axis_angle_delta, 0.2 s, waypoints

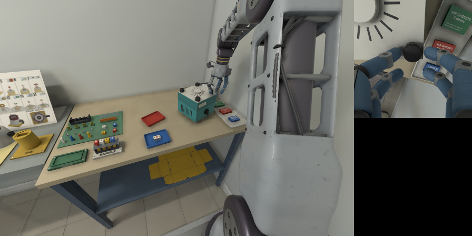R 863 -258 169, 0 0 -100, 35 -94 0, 32, tips 18 -24 147, 18 24 147, -18 23 147, -18 -24 147. Base. Head -19 39. Camera 321 162 503, 74 -26 -63, -33 -94 0

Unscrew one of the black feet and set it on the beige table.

position: -0.1 0.9 0.0; rotation: 0.00 0.00 -1.00 30.0; gripper: 3.2; thumb: 0.0 0.0 -0.1; index: 0.0 0.0 -0.1; middle: 0.0 0.0 0.0; ring: 0.0 0.0 0.0
